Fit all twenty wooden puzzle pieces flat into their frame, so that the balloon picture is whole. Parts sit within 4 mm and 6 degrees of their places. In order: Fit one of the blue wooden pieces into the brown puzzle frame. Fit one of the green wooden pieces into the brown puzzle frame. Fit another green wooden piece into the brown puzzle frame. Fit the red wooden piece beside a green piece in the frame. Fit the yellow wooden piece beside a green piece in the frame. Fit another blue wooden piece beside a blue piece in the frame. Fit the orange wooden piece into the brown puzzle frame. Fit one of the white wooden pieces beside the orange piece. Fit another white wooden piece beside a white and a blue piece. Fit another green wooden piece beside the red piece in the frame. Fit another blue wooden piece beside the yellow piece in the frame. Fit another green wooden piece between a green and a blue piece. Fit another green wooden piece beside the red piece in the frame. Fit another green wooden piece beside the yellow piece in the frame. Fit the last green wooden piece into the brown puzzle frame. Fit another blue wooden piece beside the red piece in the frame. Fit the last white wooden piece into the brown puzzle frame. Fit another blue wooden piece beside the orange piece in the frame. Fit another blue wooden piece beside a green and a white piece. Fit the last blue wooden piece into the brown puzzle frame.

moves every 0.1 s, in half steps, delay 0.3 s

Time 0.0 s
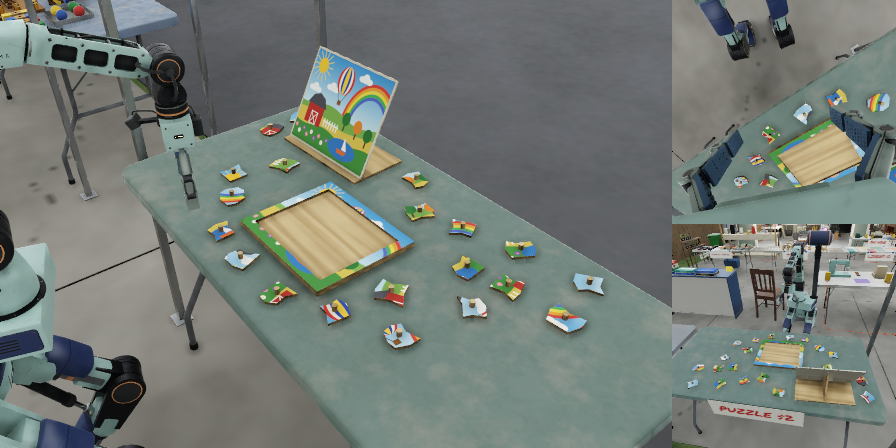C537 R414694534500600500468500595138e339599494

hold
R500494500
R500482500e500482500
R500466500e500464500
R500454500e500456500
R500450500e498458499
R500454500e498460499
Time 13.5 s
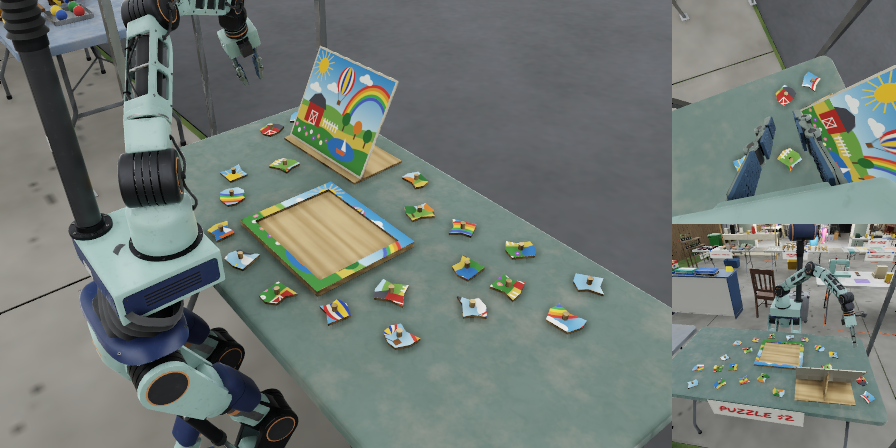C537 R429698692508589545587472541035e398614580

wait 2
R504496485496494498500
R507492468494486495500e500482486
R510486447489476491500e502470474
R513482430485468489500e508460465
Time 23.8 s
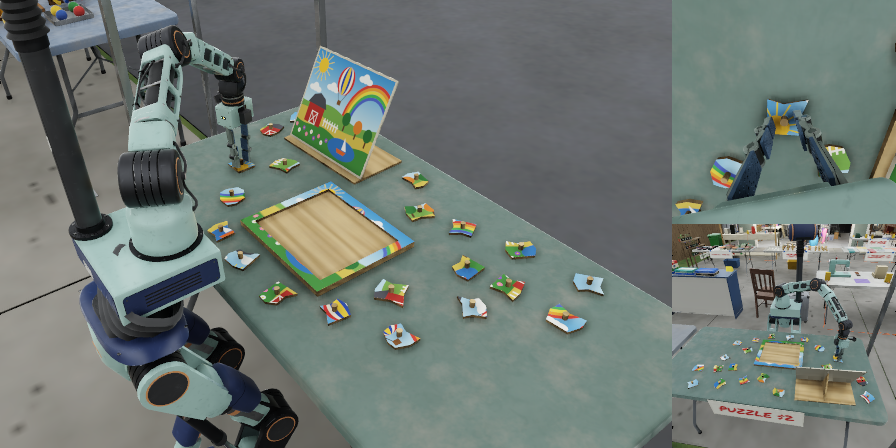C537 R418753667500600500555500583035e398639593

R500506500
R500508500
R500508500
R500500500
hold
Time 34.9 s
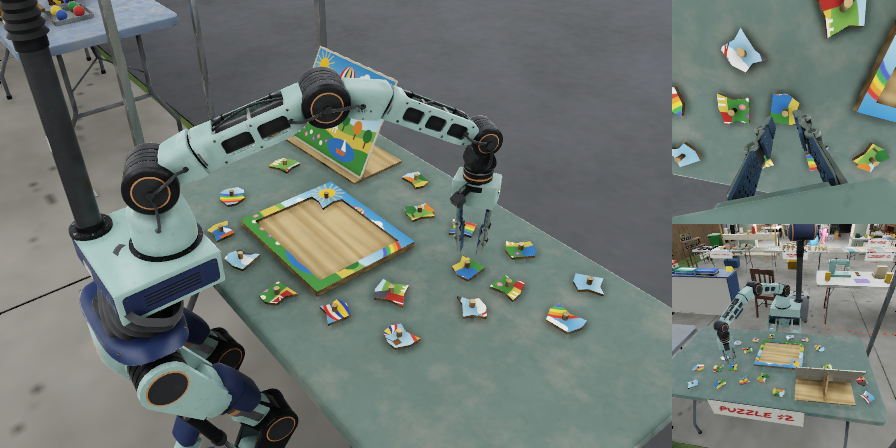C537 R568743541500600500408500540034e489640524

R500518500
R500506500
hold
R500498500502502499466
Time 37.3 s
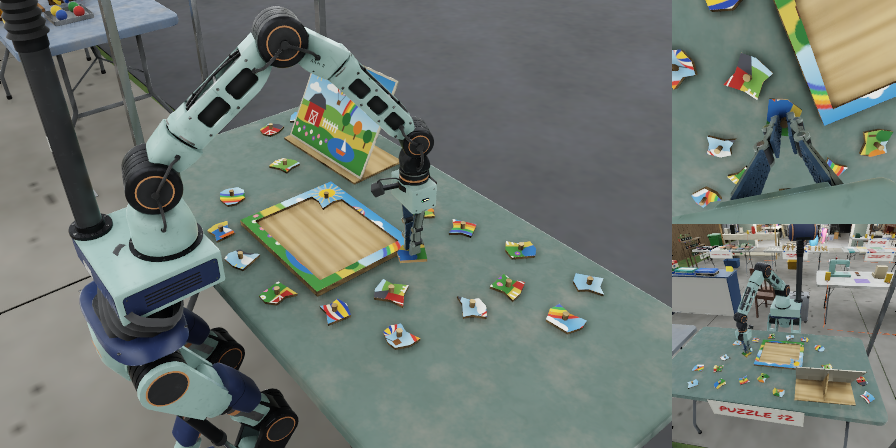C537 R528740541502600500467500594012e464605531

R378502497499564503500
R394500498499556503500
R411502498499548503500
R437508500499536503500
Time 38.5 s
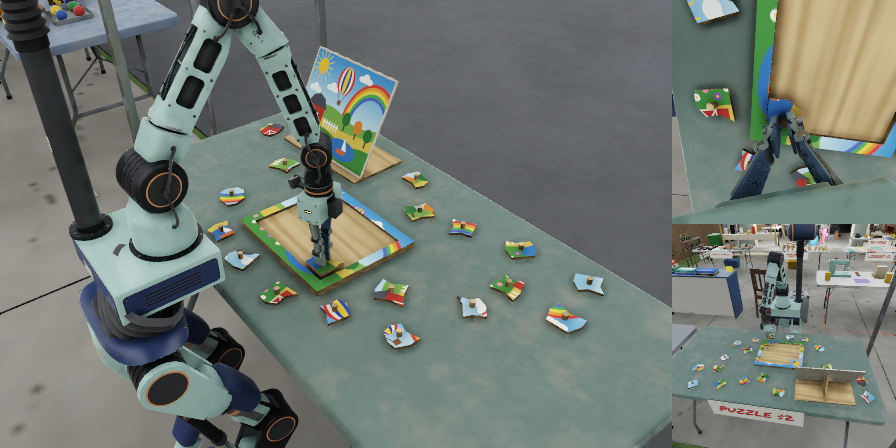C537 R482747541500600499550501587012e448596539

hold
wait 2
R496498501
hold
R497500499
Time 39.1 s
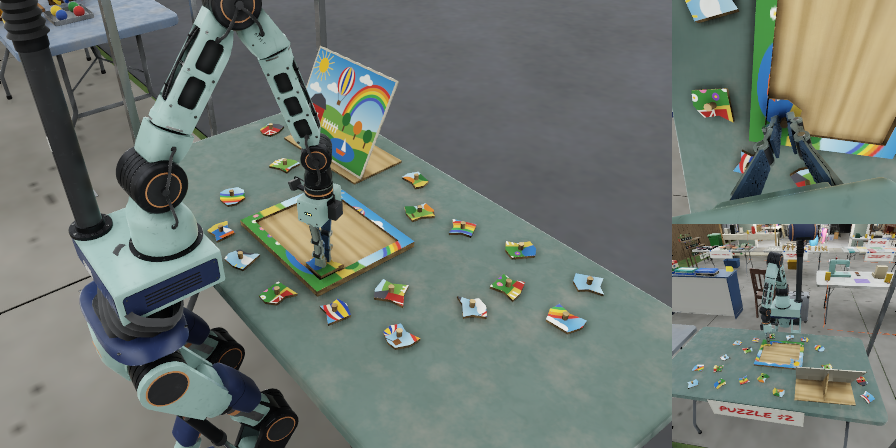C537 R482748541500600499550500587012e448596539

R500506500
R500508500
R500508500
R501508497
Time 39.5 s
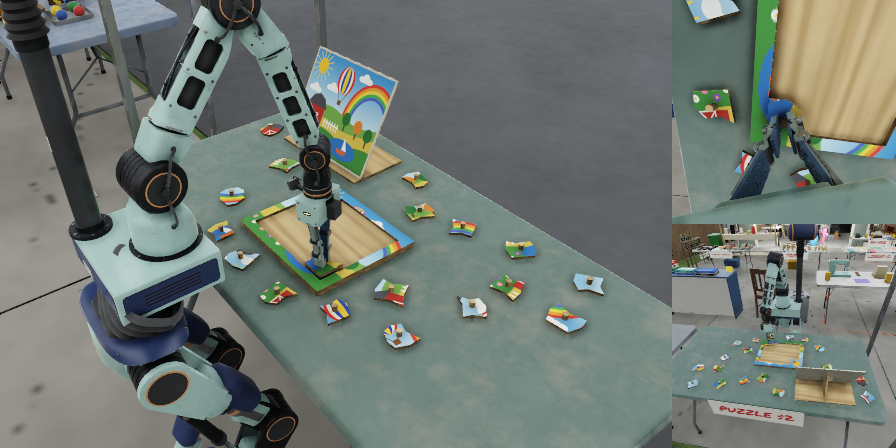C537 R482748541500600499550500587012e448596539

R499508496
R499506498
R499504498
R500502500
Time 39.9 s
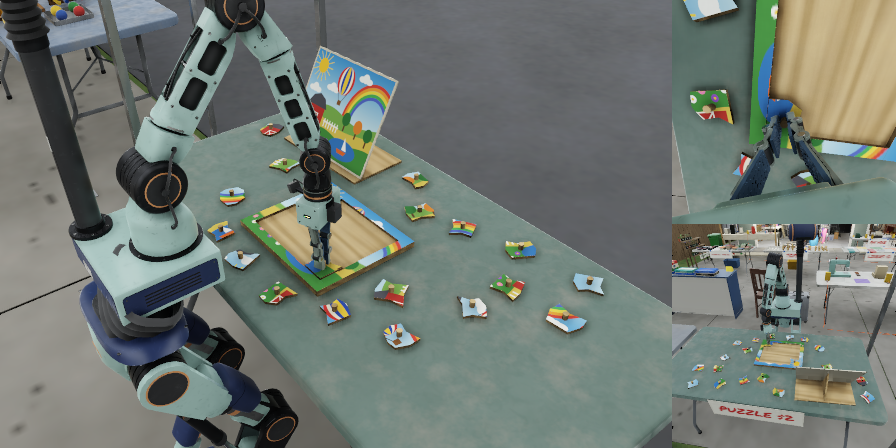C537 R482750541500600499550500587012e450597539

hold
hold
hold
R500500500500500500522
hold
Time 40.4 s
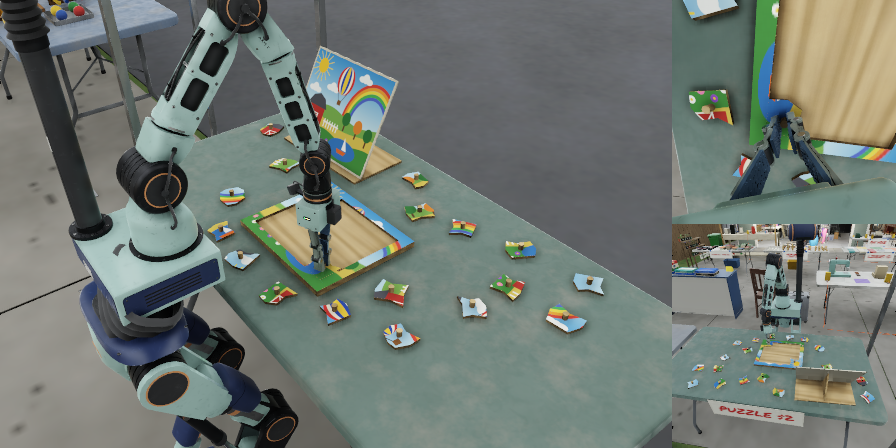C537 R481750541500600499550500587012e451598539

hold
hold
hold
hold
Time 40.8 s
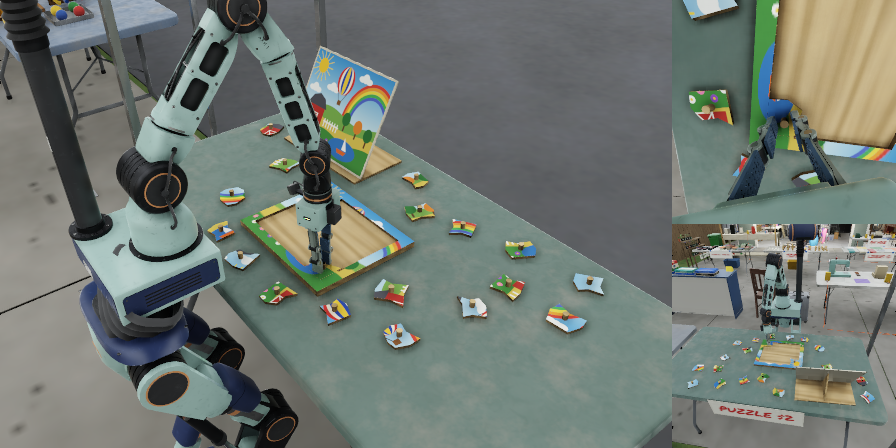C537 R481750541500600499550500587035e451598539

R500494500
R500484500
R500476500
R499474498
R499480498
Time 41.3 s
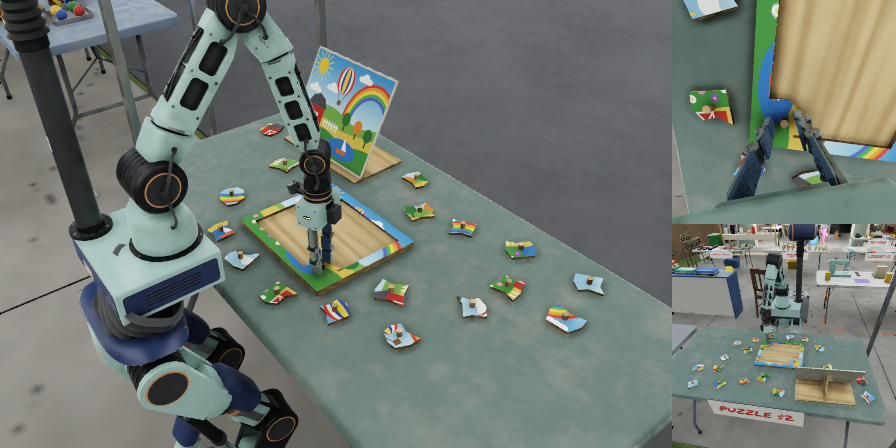C537 R482749541500600499550500587035e449597538

hold
hold
hold
hold
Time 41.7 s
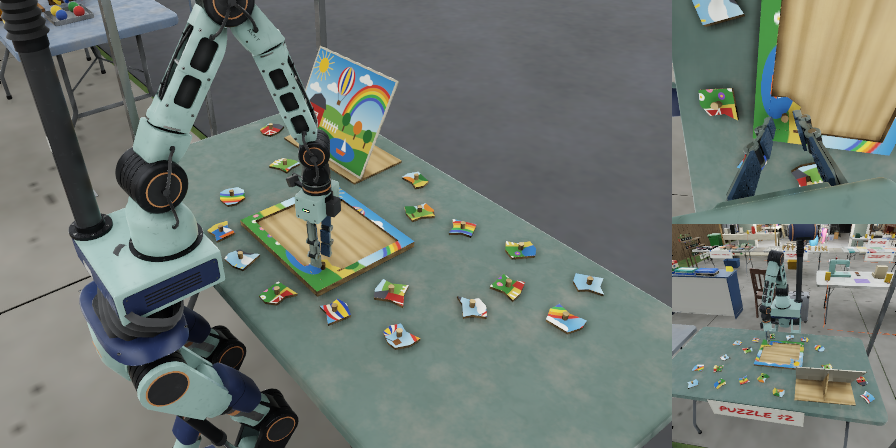C537 R481744541500600500550500587035e445594537

hold
B500502500
B501506500
B502512500
B502517500
B502520500
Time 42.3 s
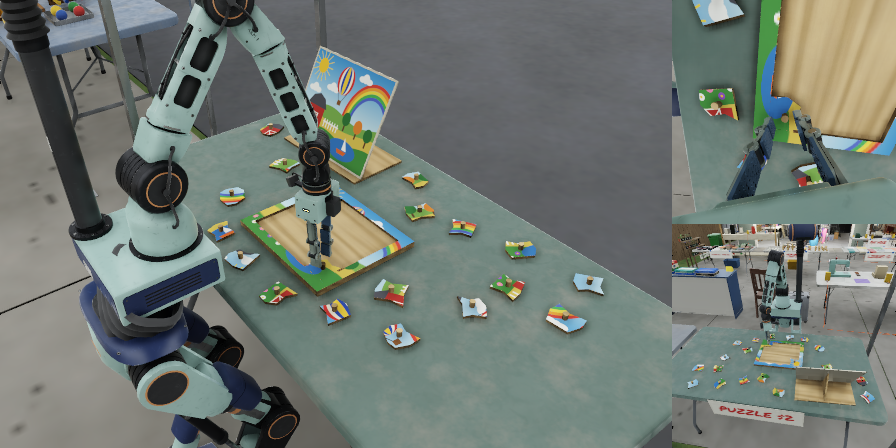C537 R481745541500600499550500587035e445594538

B503523500
B504527500
B504531500
B504534500
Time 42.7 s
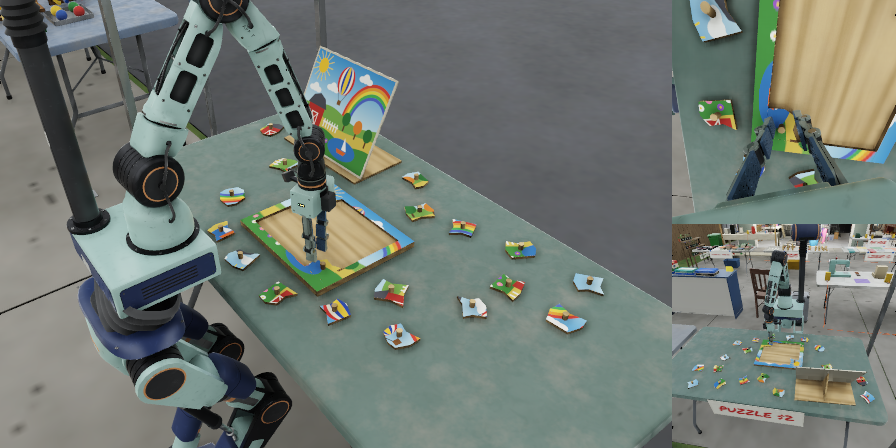C537 R477745548500600499550500587035e441594546

B504535501
B505536501
B505537500
B505538500
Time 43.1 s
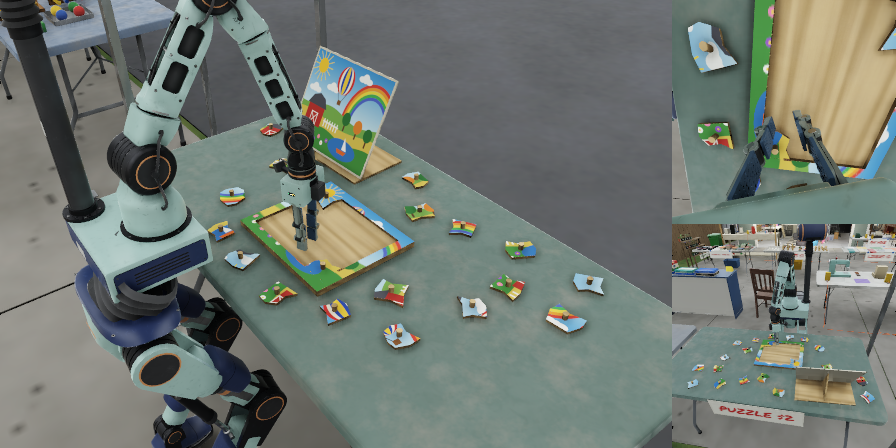C537 R471745560500600499550500587035e434594558

B505537500
B505537500
B504535500
B504532500
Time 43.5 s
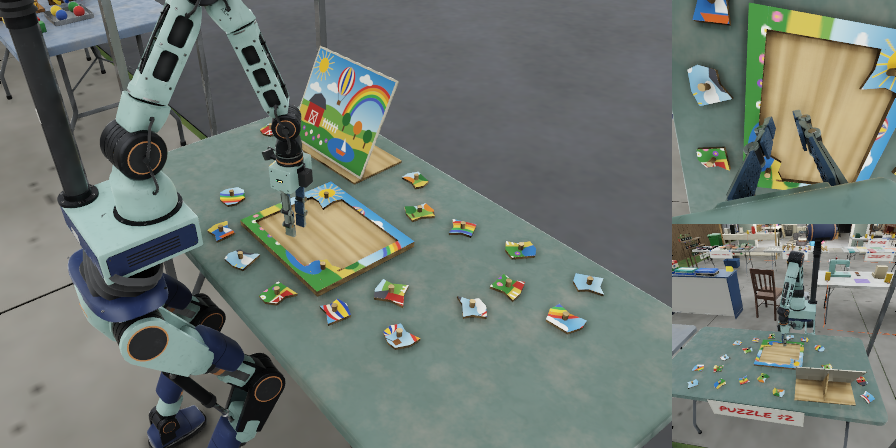C537 R463745574500600499550500587035e426594573

B504529500
B504527500
B503524501
B502519501
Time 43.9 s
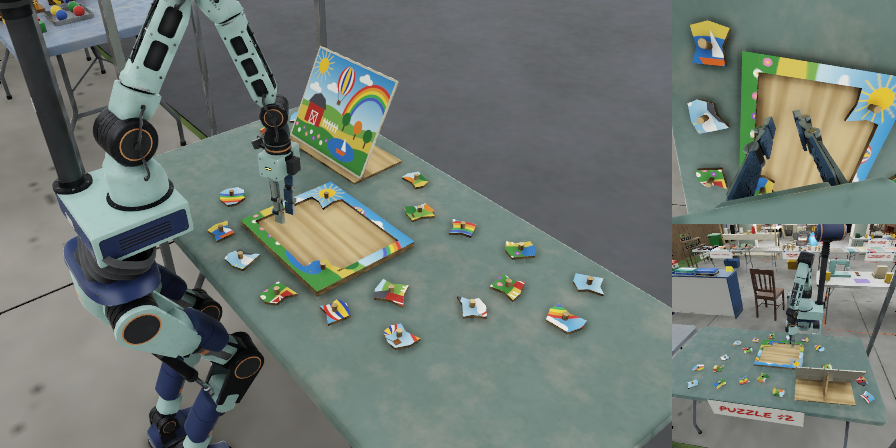C537 R455745587500600499550500587035e419594585

R502500499 B502515500
B501510500
B501506500
hold
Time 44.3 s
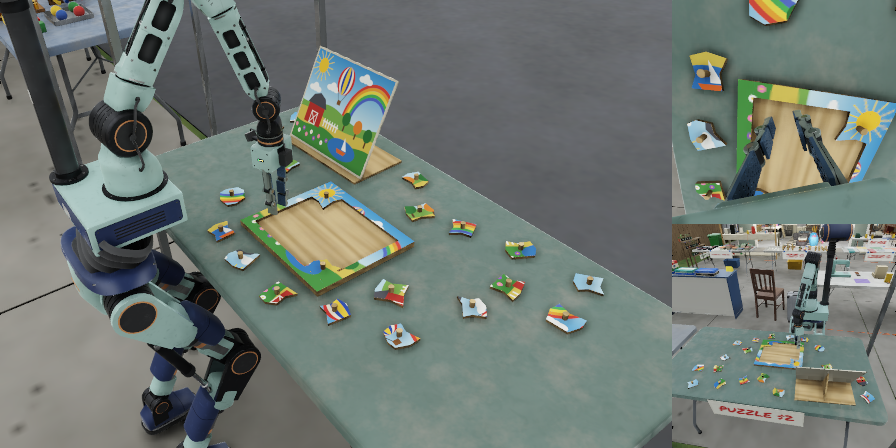C537 R450745595500600499550500587035e414594593

hold
hold
hold
hold
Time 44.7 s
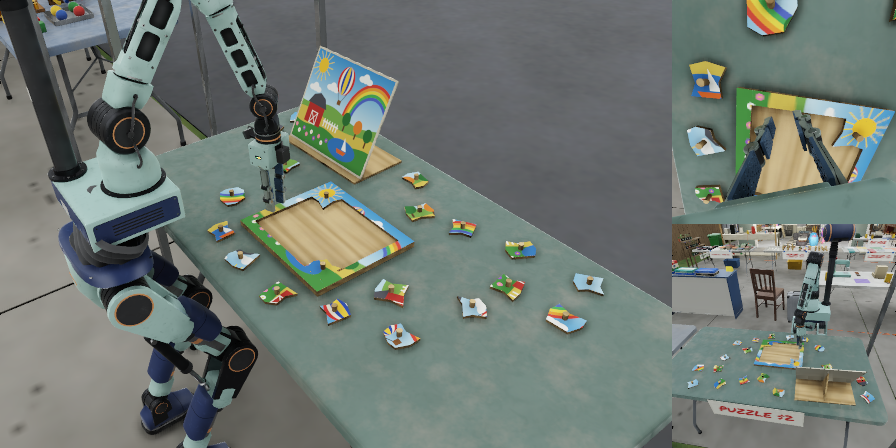C537 R450745597500600499550500587035e414594594

R501486494
R501472484
R503468459500502500500
R508472434
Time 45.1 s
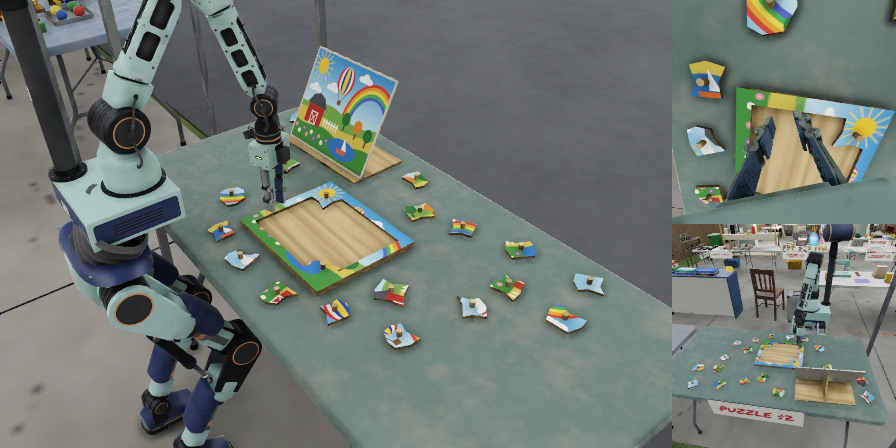C537 R450744597500600499550500587035e413593594

R511484407500502500500
R512496387
R513500382500504500500
R514500379
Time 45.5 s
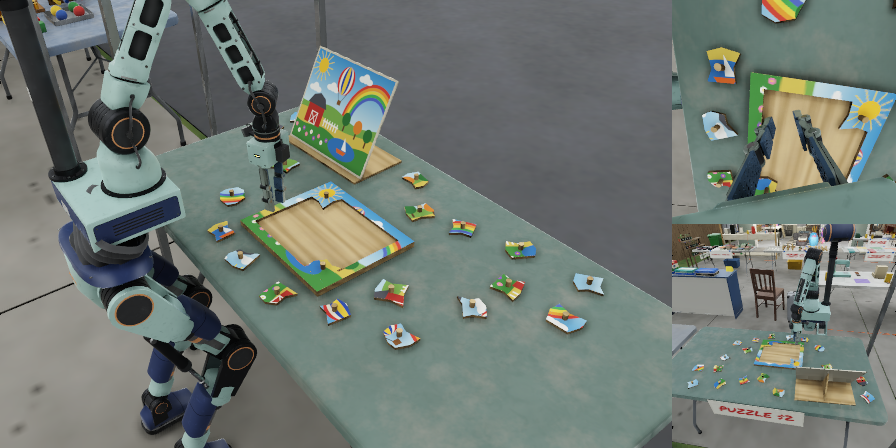C537 R451738583501600500551500586035e410589585

R511502376498504501500
R512502377
R515500380
R513500384499502498500
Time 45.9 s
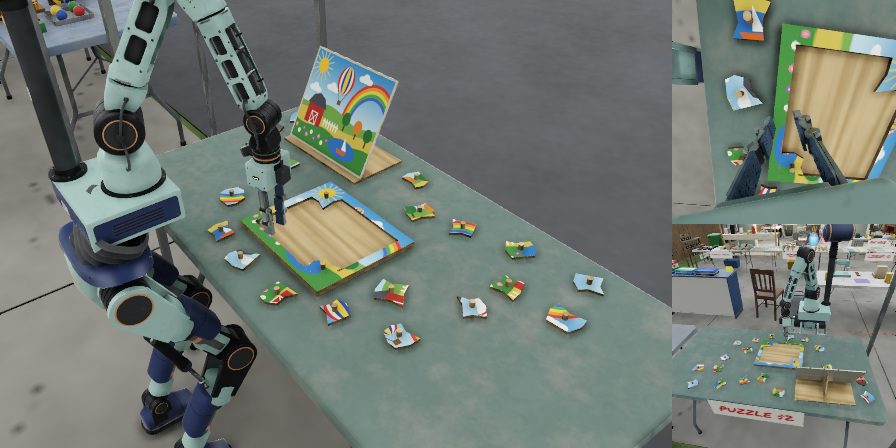C537 R453738557500600501553500585035e415590571

R510500398497504499500
R509500414
R507500437498502501500
R505500458
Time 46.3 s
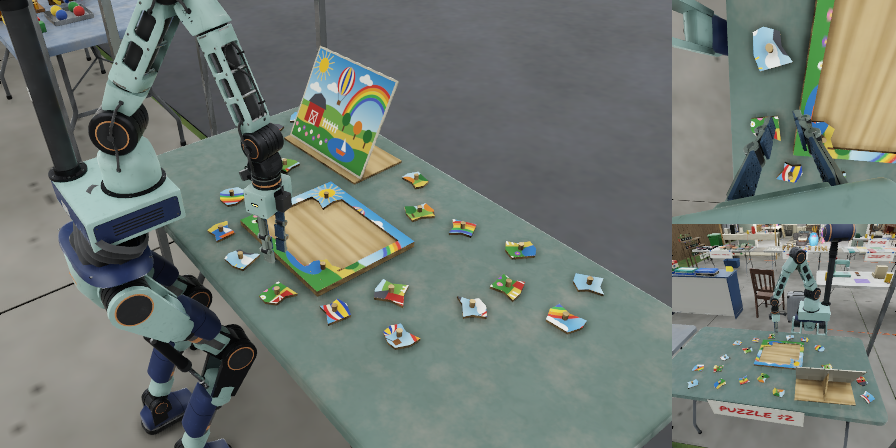C537 R455738532500600500554500584035e419592559

R502500479
hold
hold
hold
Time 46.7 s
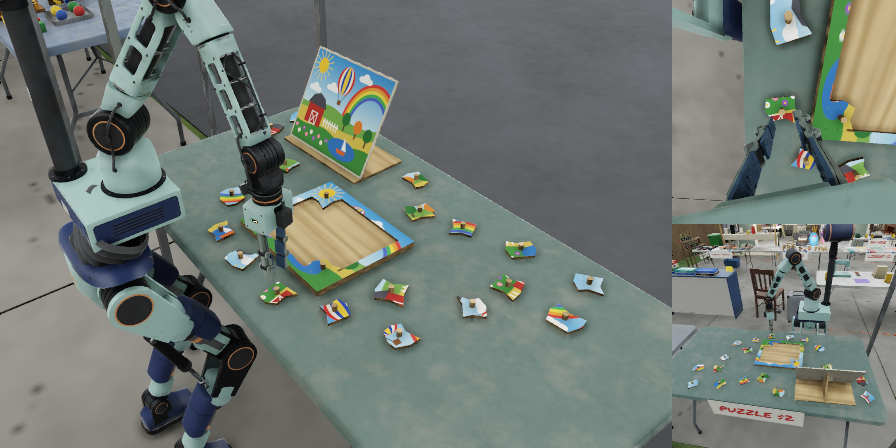C537 R456738522500600500555500583035e421593554

hold
R498518501
R495536503
R495550503
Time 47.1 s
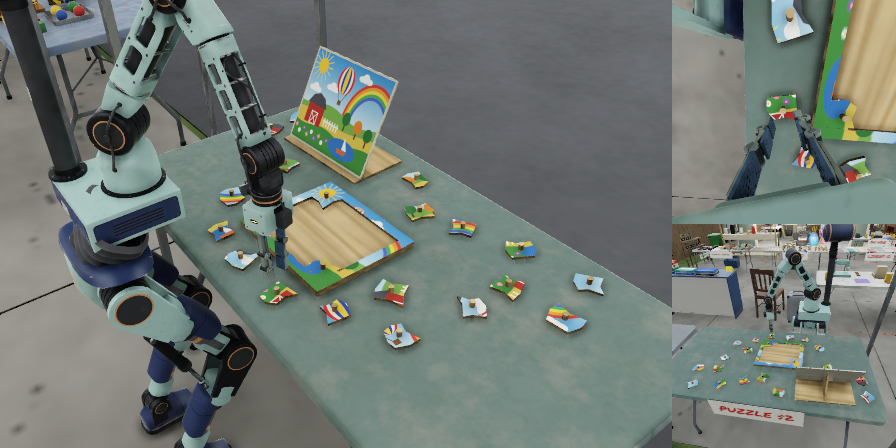C537 R456738522500600500555500583035e421593554

R498556501
R500548500
R500536500
R500518500501500497500
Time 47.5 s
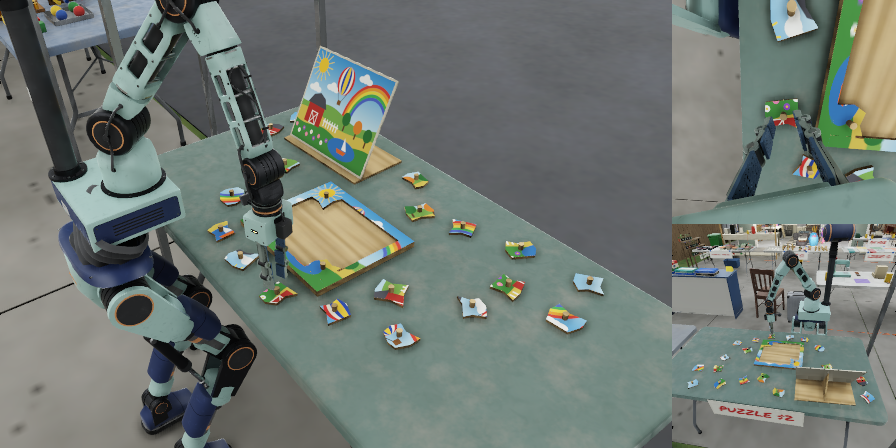C537 R455748523499600500555501583035e428599550

hold
hold
R500498500500500500466
hold
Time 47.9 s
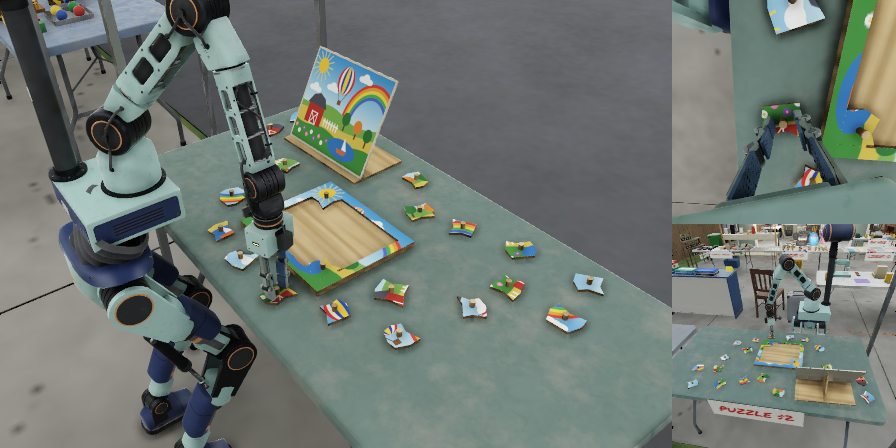C537 R455753522500600500555500583035e431602547

R500500500
hold
hold
hold
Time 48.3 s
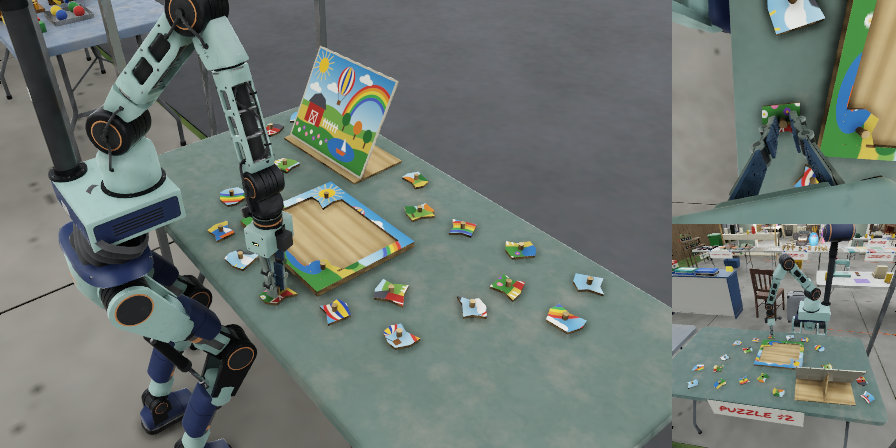C537 R455753523500600500555500583013e431602547

hold
hold
R500486500
R499470503500496500500
R496454519500480500500
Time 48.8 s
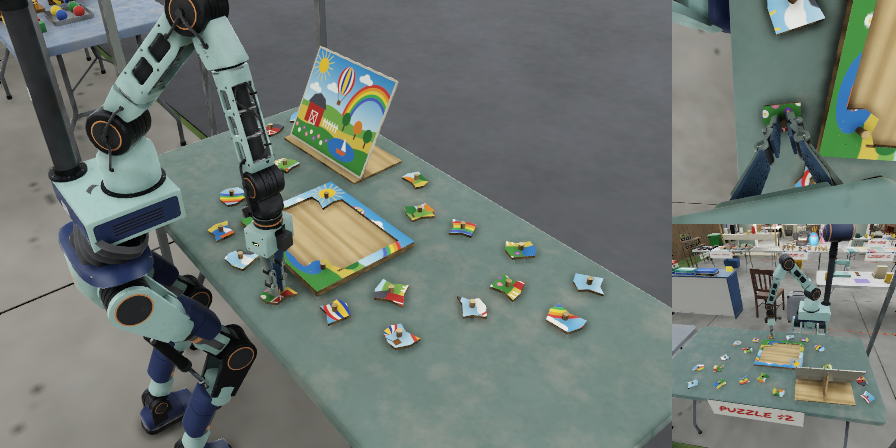C537 R455753523500600500555500583012e431602547

R493448539500464500500
R489454568498450501500
R484470596499442503500
R481486610501438502500
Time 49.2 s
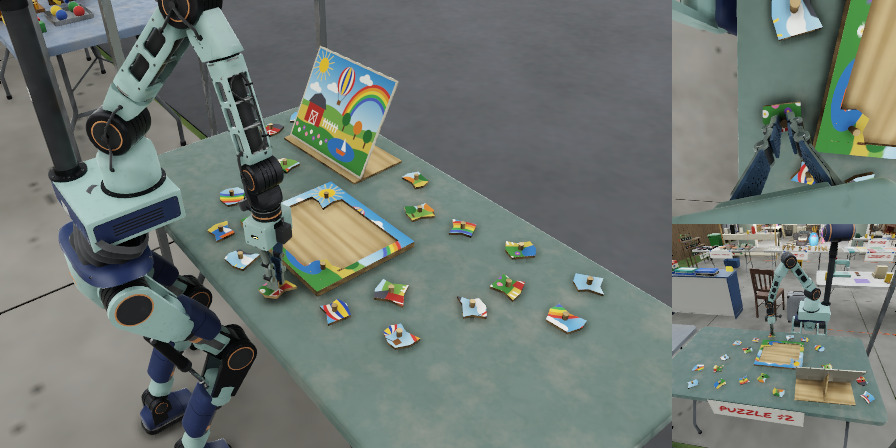C537 R455745525501600500546500589012e423595552

R480496616501434502500
R481500617500434500500
R481500620502434499500
R480500618503436501500
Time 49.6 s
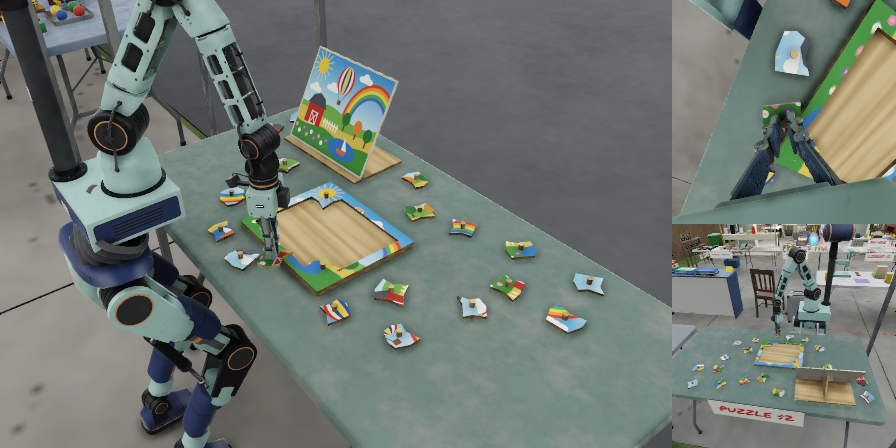C537 R452740546500600499504501600012e416590563

R482500612503438501500
R484500596501446502500
R487502580501456502500
R491508557503468501500
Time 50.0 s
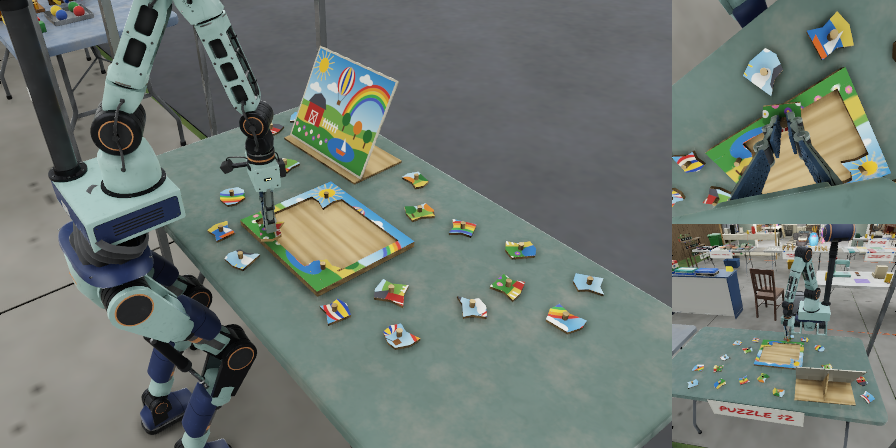C537 R448740572500600499456501590012e413589573

R495516535502478499500
R497526514502490499500
R501534504
R500528500
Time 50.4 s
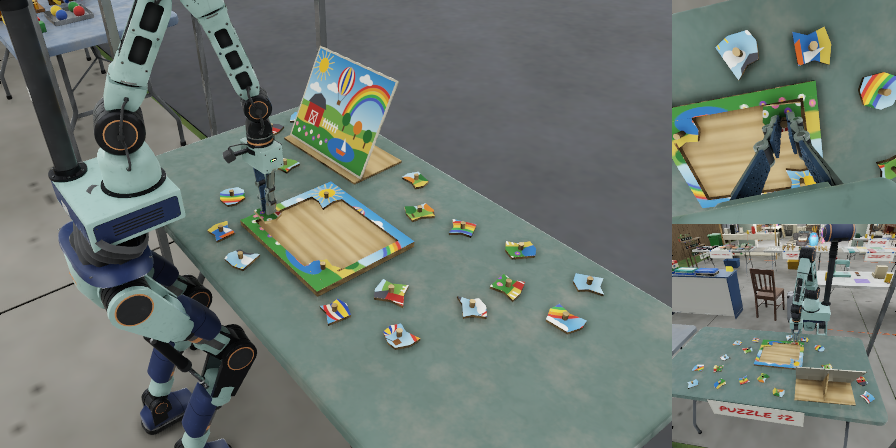C537 R446741587500600500431500572012e414590579

R500516500500500500500
hold
hold
hold
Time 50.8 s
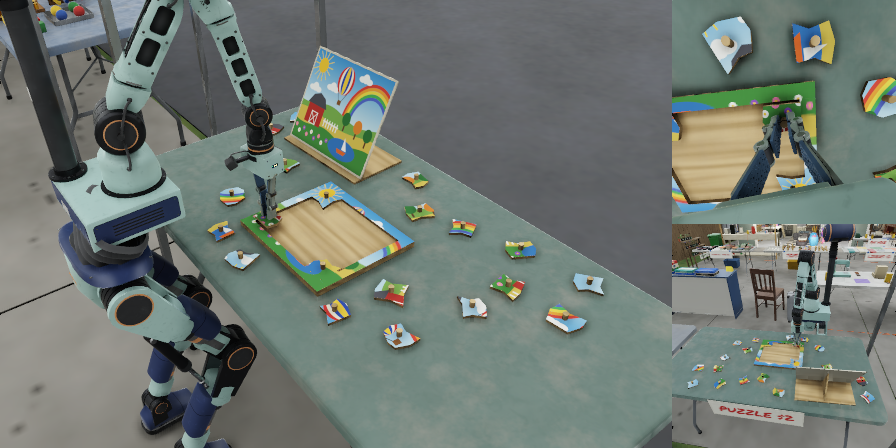C537 R446747588500600500429500571012e420593580

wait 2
R500502500
R500504500
R500506500
R500508500
R500510500
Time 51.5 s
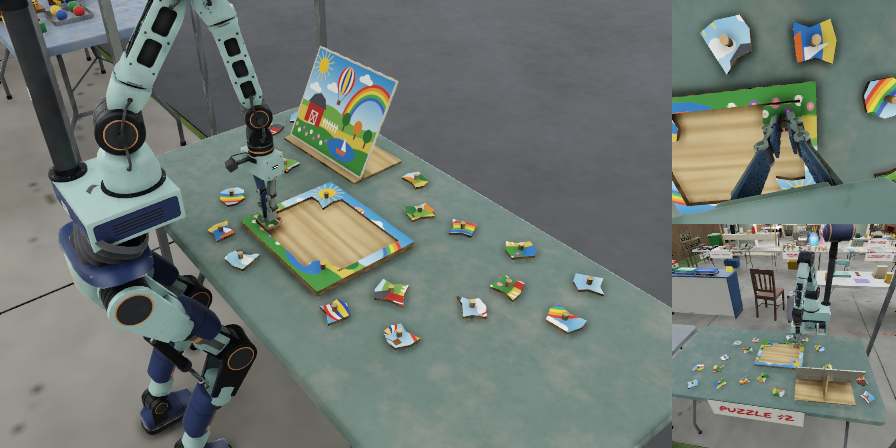C537 R446747588500600500429500570012e420594581

R497508499
R497506499
R497506499
R498506501
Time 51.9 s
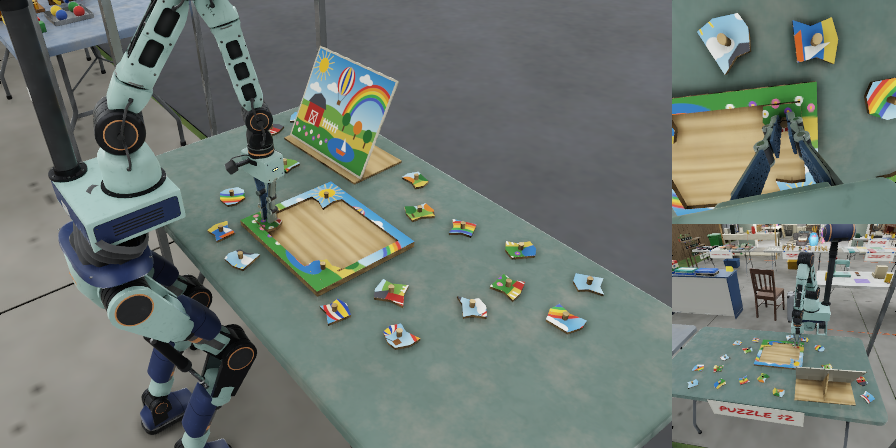C537 R446749588500600500429500570012e422595581

hold
R500500500
hold
hold
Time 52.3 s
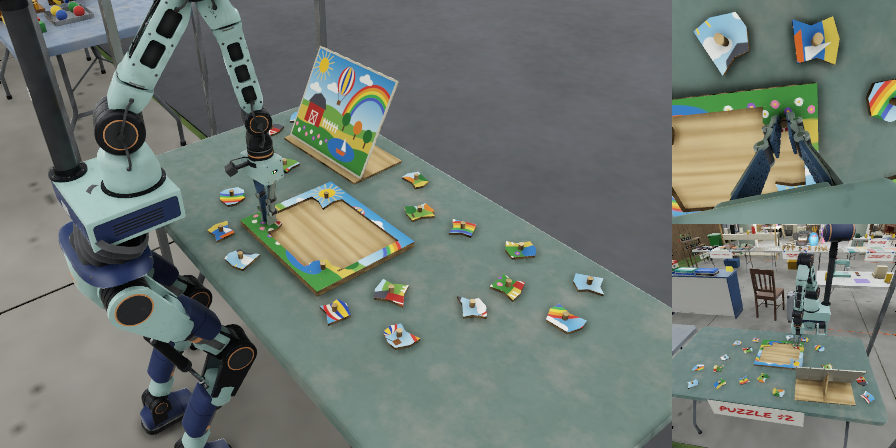C537 R445750588500600500429500570012e423595582

hold
hold
hold
R500500500500500500522
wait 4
R500488500
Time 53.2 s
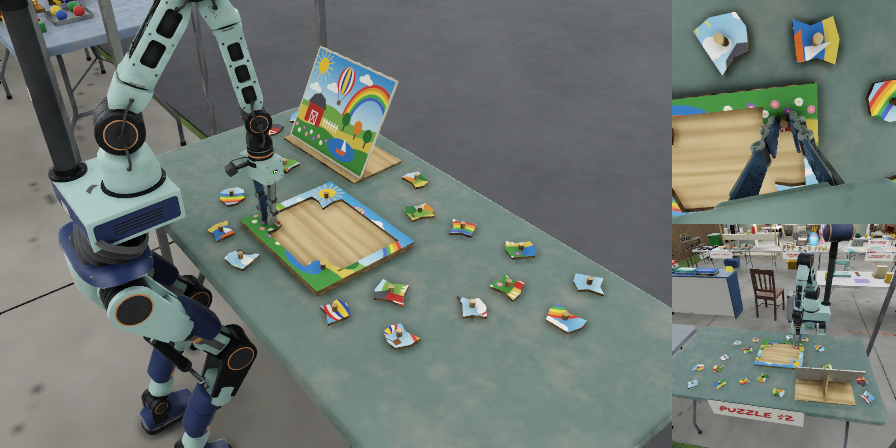C537 R445750588500600500429500570033e423595582

R500470500
R497454517
R495444542
R493454578
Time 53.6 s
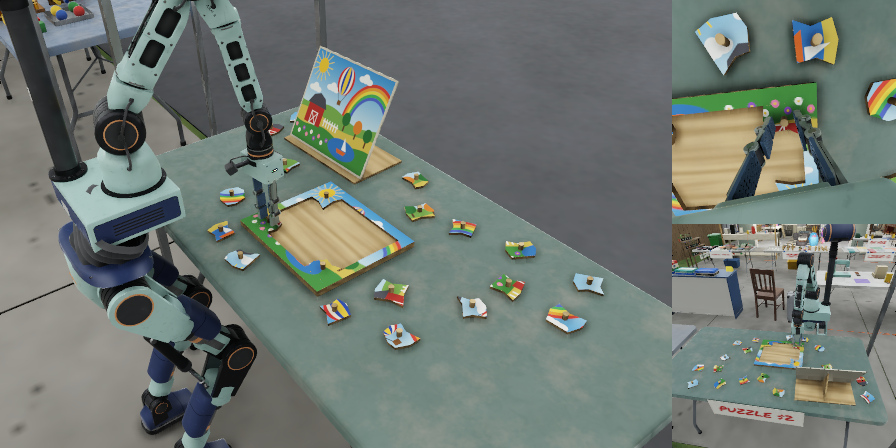C537 R445747588500600500429500570035e419593581

R489476607
R487492626
R488498630500498500500
R487500628
